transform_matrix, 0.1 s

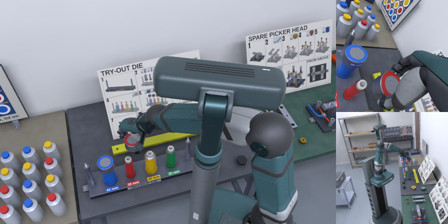R 134 506 197, 1 0 -100, 17 99 0, 51, tips 15 14 124, 22 80 125, 4 80 125. Base. Camera -392 78 1166, 56 30 -77, 46 -89 -1
matrix: -0.986 0.166 0.006 0.134 0.166 0.986 -0.001 0.506 -0.006 0.000 -1.000 0.197; gripper: 0.051; thumb: 0.015 0.014 0.124; index: 0.022 0.080 0.125; middle: 0.004 0.080 0.125
base: 0.000 0.000 0.000

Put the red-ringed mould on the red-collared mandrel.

matrix: -0.994 0.105 0.006 0.100 0.105 0.994 -0.001 0.508 -0.006 0.000 -1.000 0.183; gripper: 0.036; thumb: 0.016 0.034 0.121; index: 0.020 0.068 0.123; middle: 0.004 0.074 0.124
